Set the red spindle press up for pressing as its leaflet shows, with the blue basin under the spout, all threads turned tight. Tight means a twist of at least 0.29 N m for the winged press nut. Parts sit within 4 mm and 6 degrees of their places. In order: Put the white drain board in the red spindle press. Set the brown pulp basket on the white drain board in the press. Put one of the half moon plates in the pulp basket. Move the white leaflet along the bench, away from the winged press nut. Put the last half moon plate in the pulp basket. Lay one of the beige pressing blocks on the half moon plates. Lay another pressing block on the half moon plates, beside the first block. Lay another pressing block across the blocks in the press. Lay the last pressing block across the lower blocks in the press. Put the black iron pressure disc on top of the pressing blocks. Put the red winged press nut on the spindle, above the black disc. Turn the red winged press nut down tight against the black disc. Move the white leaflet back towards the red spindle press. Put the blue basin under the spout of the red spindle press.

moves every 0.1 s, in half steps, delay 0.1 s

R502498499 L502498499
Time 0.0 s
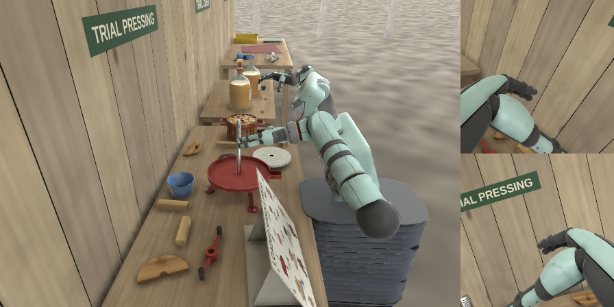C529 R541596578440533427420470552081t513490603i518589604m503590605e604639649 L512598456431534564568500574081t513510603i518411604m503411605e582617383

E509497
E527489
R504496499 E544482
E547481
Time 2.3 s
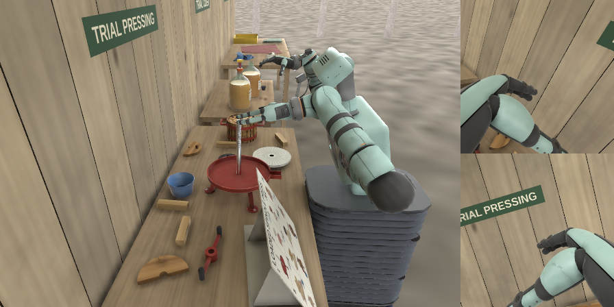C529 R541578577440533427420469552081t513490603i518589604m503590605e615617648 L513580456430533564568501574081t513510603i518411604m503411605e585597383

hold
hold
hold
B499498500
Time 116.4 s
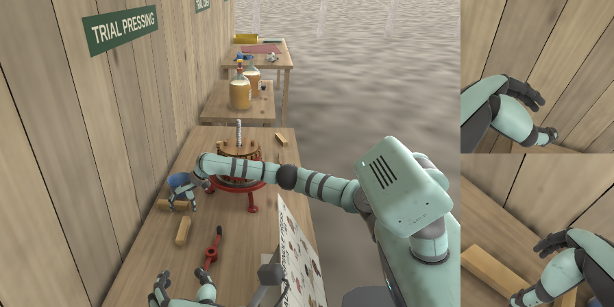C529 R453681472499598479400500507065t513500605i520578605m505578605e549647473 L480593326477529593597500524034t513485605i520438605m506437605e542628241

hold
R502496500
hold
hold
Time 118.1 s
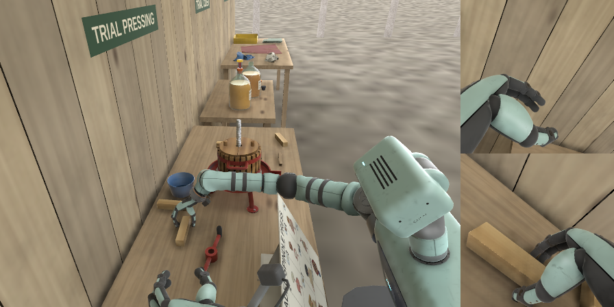C529 R453697470499598479400500507045t513507605i520565605m505565605e550654471 L480593326477529593597500524034t513485605i520438605m506437605e542628241

Rt500503500i500495500m501495500
Rt500504500i500495500m500495500
R504496500t500504500i500495500m500495500
Rt500505500i500495500m500495500
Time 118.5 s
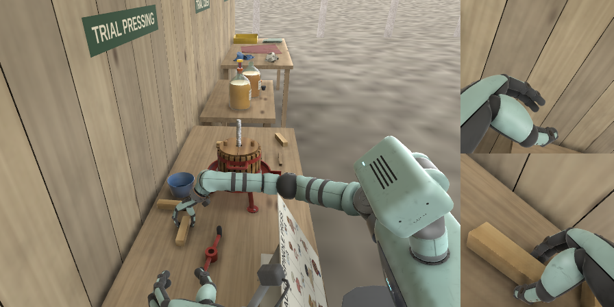C529 R452697470499598479400500507036t513510605i520559605m506559605e550654471 L480593326477529593597500524034t513485605i520438605m506437605e542628241

Rt500506500i500494500m500495500
Rt500506500i500494500m500494500
Rt500502500i500499500m500494500
Rt500507499i500497499m500498499
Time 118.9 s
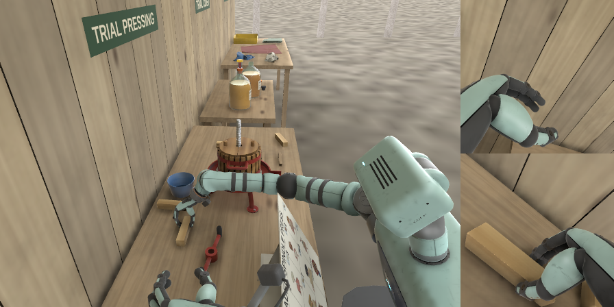C529 R453697470498598479400500507027t513514605i520554606m506554606e550654471 L480593326477529593597500524034t513485605i520438605m506437605e542628241

Rt501515497i499494498m499496497
Rt501522495i499491497m499493496
Rt502522495i498490497m499491496
Rt502522495i498489497m500489496
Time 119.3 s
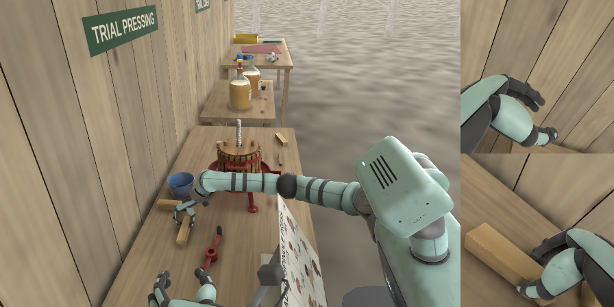C529 R453697470499598479400500507025t513516605i520553606m505553605e550654471 L480593326477529593597500524034t513485605i520438605m506437605e542628241

R502496500
hold
R502496500t502522494i499489496
hold
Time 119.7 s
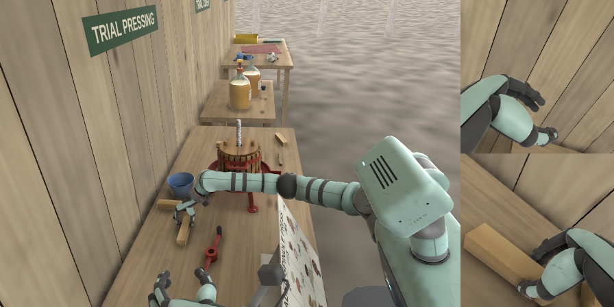C529 R452697470498598479400500507025t513516605i520553606m506553606e550654471 L480593326477529593597500524034t513485605i520438605m506437605e542628241

hold
R504488500
R504478500
R504460498500502502500e496480504
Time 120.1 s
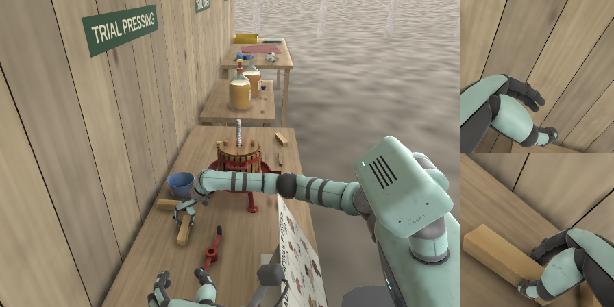C529 R452696471499598479400500507024t513516605i521553606m506553606e550654471 L480593326477529593597500524034t513485605i520438605m506437605e542628241

R506444497498506500500e501472510
R510434499498514500500
R512430497500524500500
R515430494500530500500
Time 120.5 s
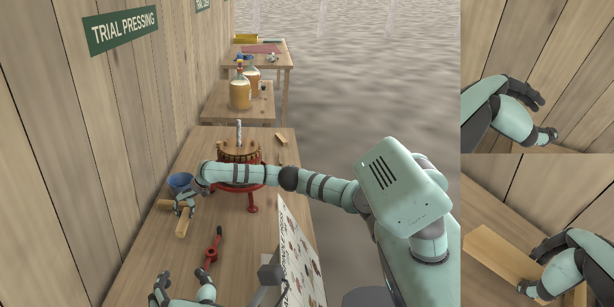C529 R453684470496598479401499515024t513516605i521553606m506553606e552649475 L480593326477529593597500524034t513485605i520438605m506437605e542628241

R517432492500534500500
R517434494500536500500
R517436494500538500500
R519434492498538500500t503522494
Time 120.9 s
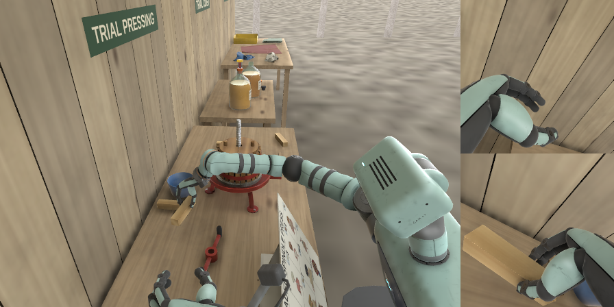C529 R456670469491598481409499541024t513516605i521553606m506553606e555641479 L480593326477529593597500524034t513485605i520438605m506437605e542628241

R519434492498536500500
R517434494500536500500
R517436494500536500500
R517436492498536500500
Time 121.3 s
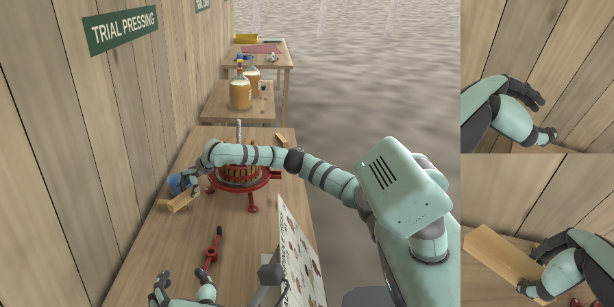C529 R460656468486598485424499564024t513516604i521553606m506553606e555634479 L480593326477529593597500524034t513485605i520438605m506437605e542628241

R517436492500538498500
R517434492500538498500
R517434492500536500500
R517434494500536500500
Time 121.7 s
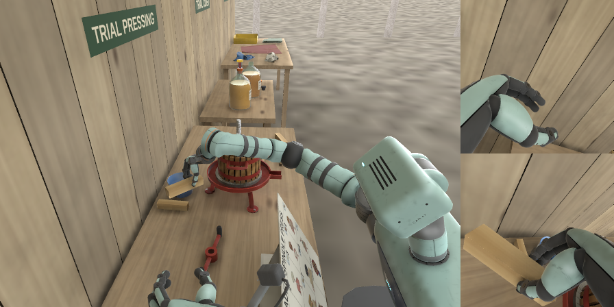C529 R463643467482598489445500583024t513516604i521553606m506553606e552626476 L480593326477529593597500524034t513485605i520438605m506437605e542628241

R517436494500536500500
R517440492500534500500
R515444494500532500500
R512456495500526500500
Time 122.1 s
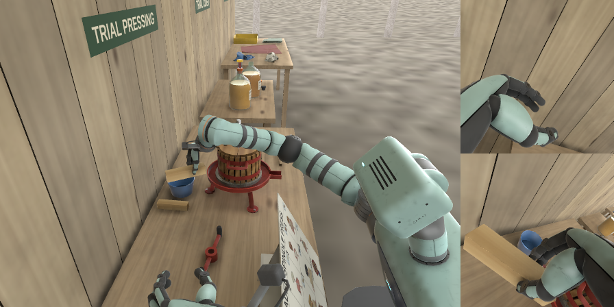C529 R466630466480598494469500595024t513516604i521553606m506553606e548617471 L480593326477529593597500524034t513485605i520438605m506437605e542628241

R510470495500516500500
R508484499500508500500
R504492502
hold
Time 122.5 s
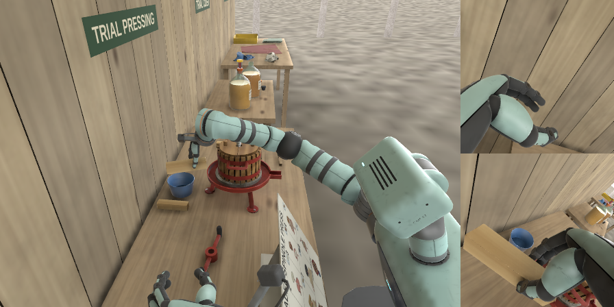C529 R467625465480598496479500598024t513516604i521553606m506553606e546612468 L480593326477529593597500524034t513485605i520438605m506437605e542628241

Rt503522495i497489496
hold
hold
R504498500
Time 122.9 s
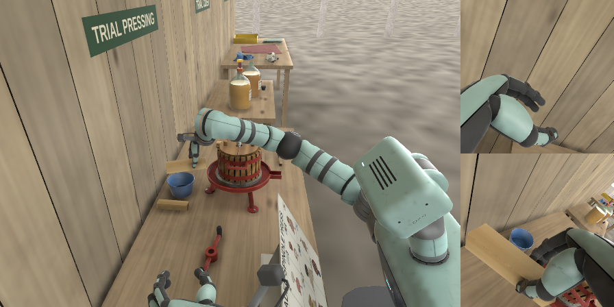C529 R467625465480598496479500598024t514515605i520553606m506552605e546612468 L480593326477529593597500524034t513485605i520438605m506437605e542628241

R504500500
hold
hold
hold
B499500496
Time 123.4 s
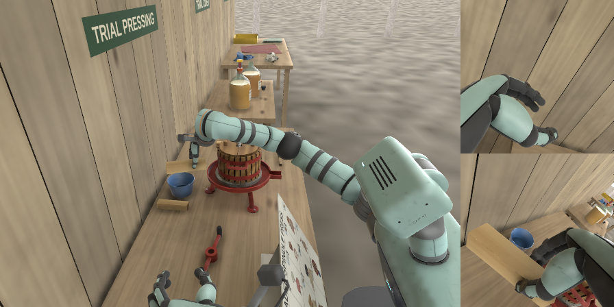C529 R467625465480598496479500598024t514515605i519553606m506552605e546612468 L480593326477529593597500524034t513485605i520438605m506437605e542628241

B494500483
B489500467
B484500452
B480500441
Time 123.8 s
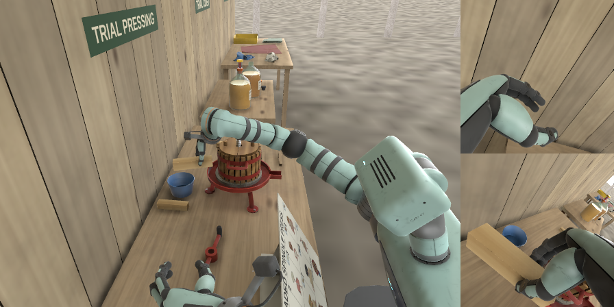C529 R475625473480598497484500599024t514515605i519553605m506552605e555612472 L480593333482529594598500519034t513485605i520438605m506437605e538628246

Rt500522495 B478500436
B479500438
B482499445
B486499456
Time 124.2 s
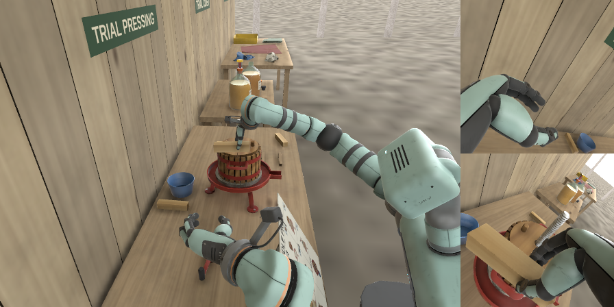C529 R509625498479598501503500600024t514515605i519553605m506552605e586612482 L489592360500529596600500500034t513485605i520438605m506437605e528628263

B491500472
hold
hold
hold
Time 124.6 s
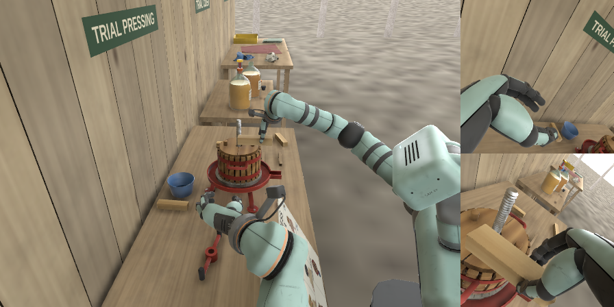C529 R527625508479598502512500599025t513515605i519553605m506552605e602612485 L494592372508529595600500491034t513485605i520438605m506437605e524628272

hold
hold
hold
hold
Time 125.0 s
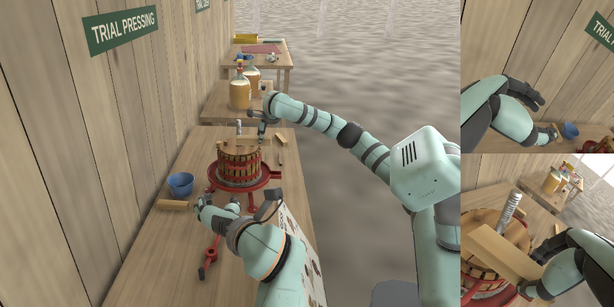C529 R526625508479598503512500599025t513515605i519553605m506552605e602612485 L493593371508529595600500491034t513485605i520438605m506437605e524628272

hold
R489500505
R474504514501498502500
R455510527500496504500
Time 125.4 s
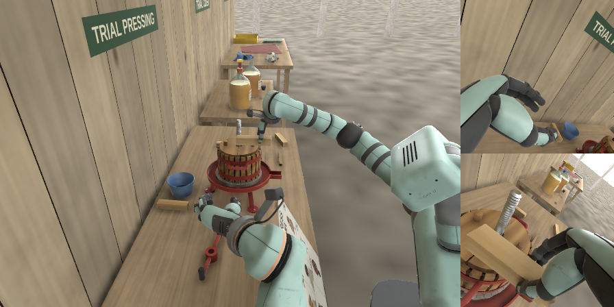C529 R525625508479598503512500599025t513515605i519553605m506552605e600613484 L493593371508529595600500491034t513485605i520438605m506437605e524628272

R444516535500494504500
R449524537502496504500
R464526532503496503500i499490497
R484520523
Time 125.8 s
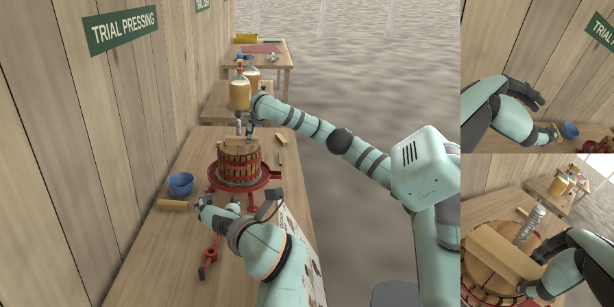C529 R514629515477597501509501600025t513515605i519553605m506552605e590615478 L493593371508529595600500491034t513485605i520438605m506437605e524628272

R500512513
R504504505
R504500500
hold
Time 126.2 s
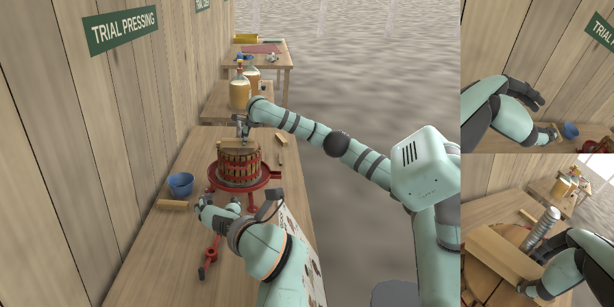C529 R511633519477597502507500600025t513515605i520553606m506552605e589617477 L493593371508529595600500491034t513485605i520438605m506437605e524628271

hold
R504502500499500503500
R504506500500502504500
R504510500
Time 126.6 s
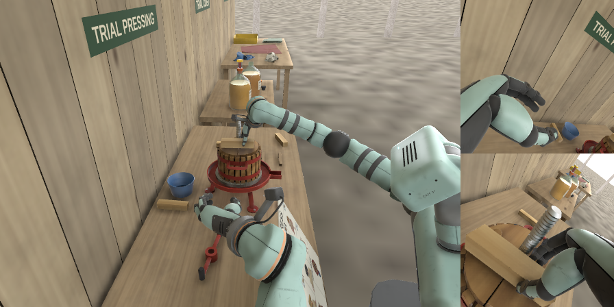C529 R511634519476597502507500600025t513515605i520553606m506552605e589617478 L493593371508529595600500491034t513485605i520438605m506437605e524628271

R505514502501500502500
R504512500
R504506498
hold
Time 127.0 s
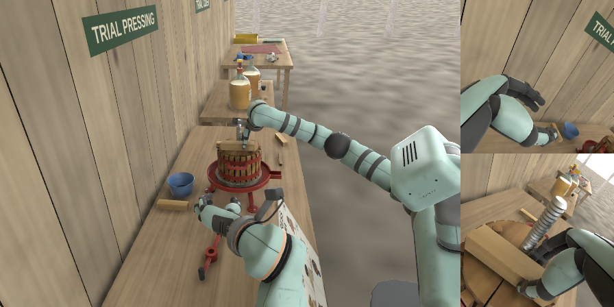C529 R511637520475597503508499600025t513515605i520553606m506552605e590620479 L493593371508529595600500491034t513485605i520438605m506437605e524628271

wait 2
Rt500517497i499492498m499492497
R504496498t500506499i500497499m500497499
Rt500499500i500501500m500501500
R504494498t500499500i500502500
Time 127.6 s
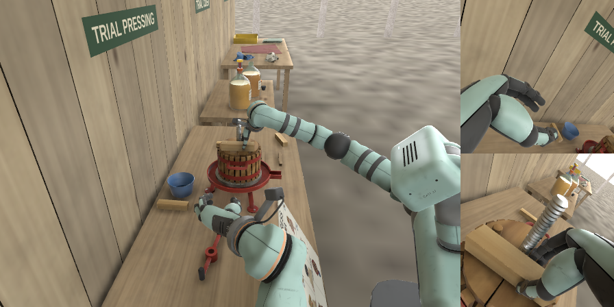C529 R511637520475597503508499600025t513515605i520553606m506552606e591620480 L493593371508529595600500491034t513485605i520438605m506437605e524628272

Rt500499500i500502500m500502500
R505494497t500498500i500502500m500502500
R505490497t500496500i500507500m500507500
R506482499t500492499i500513499m500514499
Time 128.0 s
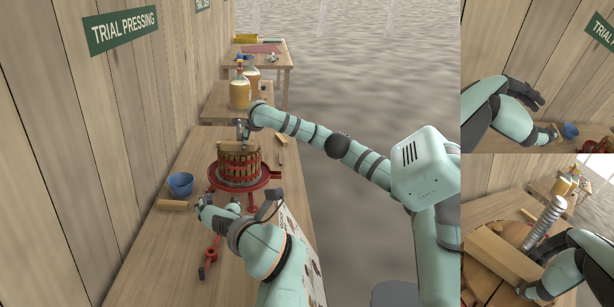C529 R511637520475597503508499600030t513513605i520555606m506555606e591619480 L493593371508529595600500491034t513485605i520438605m506437605e524628272

R510464498t500489499i500517499m500518499
R514444498501502502500t500487500i500518500m499518500
R522430499500506504500t500492500i500512500 L504496498
R529424500502512508500t500498500
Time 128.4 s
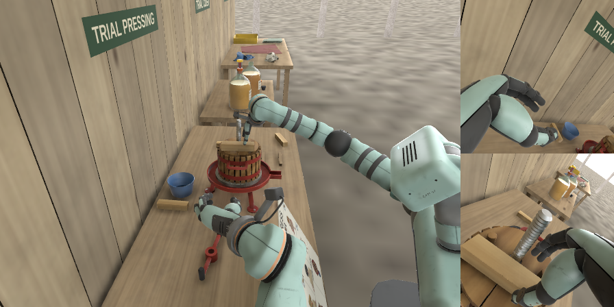C529 R512630520474597503509499600057t513502604i520572605m506572605e590616479 L493593371508529595600500491034t513485605i520438605m506437605e524628272

R536426501503518512500
R541430503505524515500
R542434505506526517500
R542436505504528518500e518474501
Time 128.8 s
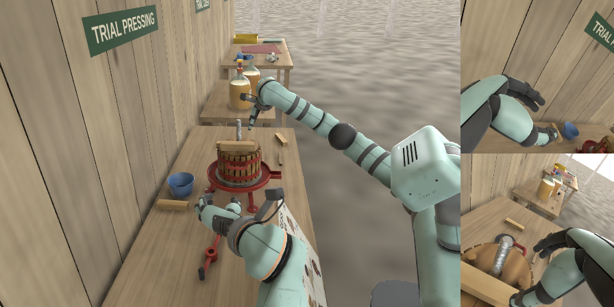C529 R519614521466594509522499598065t513500604i520578605m505578606e593610479 L493593371508529595600500491034t513485605i520438605m506437605e524628271

R542440505504526518500
R537446503505524515500
R528460503503518512500
R518474501502512508500
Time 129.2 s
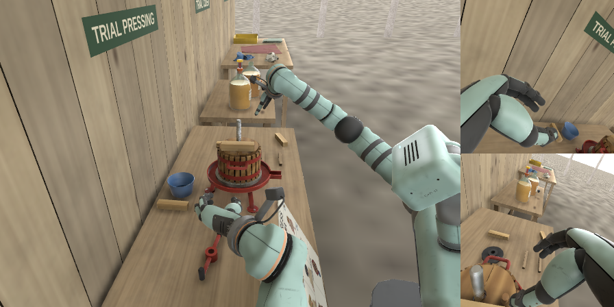C529 R527601522457588519540500591065t513500604i520578605m505578606e597604479 L493593371508529595600500491034t513485605i520438605m506437605e525628271

R511486499
hold
hold
hold
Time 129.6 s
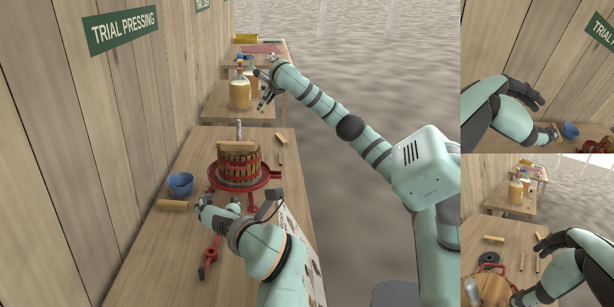C529 R529597523455586522545501589065t513500604i520578605m505578606e598603479 L493593371508529595600500491034t513485605i520438605m506437605e525628271

B502498504
B506494517
B513489533
B519484548
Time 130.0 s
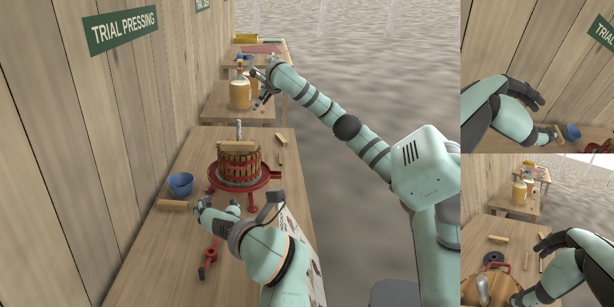C529 R523597521454586521542500591065t513500604i520578605m505578606e595603480 L492592368505529596600500495034t513485605i520438605m506437605e526628270

B523480558
B525478563
B525479562
B522482555
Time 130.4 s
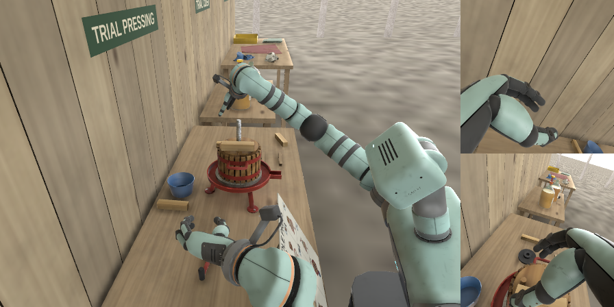C529 R488598510451587512525501597065t513500604i520578605m505578606e568603481 L485593354488529595599500513034t513485605i520438605m506437605e535628264

B517486544
B511491528
B504496511
hold
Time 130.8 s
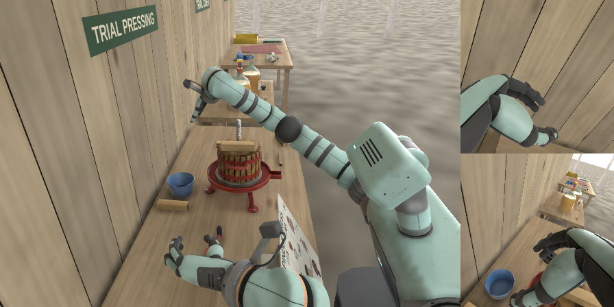C529 R467598498450587507514500599065t513500604i520578605m505578606e548603479 L482593343477529593597500524034t513485605i520438605m506437605e544628259

hold
hold
hold
hold
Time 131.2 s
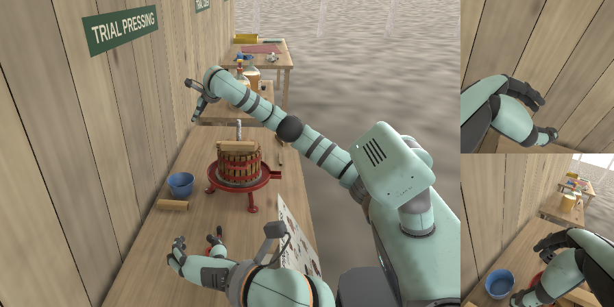C529 R468597498450586507514500599065t513500604i520578605m505578606e547603479 L483592343477529593597500524034t513485605i520438605m506437605e545628259

hold
hold
hold
hold
